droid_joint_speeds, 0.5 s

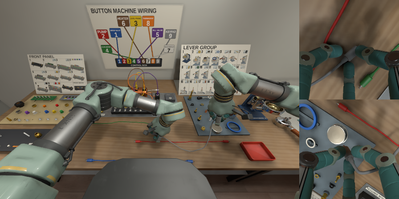R joints 87 54 -78 123 -157 152 93, 407 -321 144, 0 -29 -96, 0 96 -29, 10, tips 0 -14 147, 11 6 148, -11 6 147. L joints 85 -1 -101 101 -142 119 125, 408 -31 18, 14 26 -96, 45 84 29, 23, tips 0 19 146, 17 -10 147, -18 -10 147. Torso joints 311. Base. Head 0 42. Camera 109 -3 551, 74 0 -68, 0 -100 0

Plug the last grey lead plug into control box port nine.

[0.00, 0.00, 0.00, 0.00, 0.00, 0.00, 0.00, 1.00, 0.000, 0.000, 0.000, 0.000, 0.000, 0.000, 0.000, 0.000, 0.000, 0.00, 0.01, 0.00, 0.00, 0.00, 0.00, 0.00, 0.90, 0.000, -0.003, -0.002, -0.014, 0.010, -0.002, 0.013, 0.008, -0.002, 0.000, 0.000, 0.000, 0.000, 0.00, 0.00]
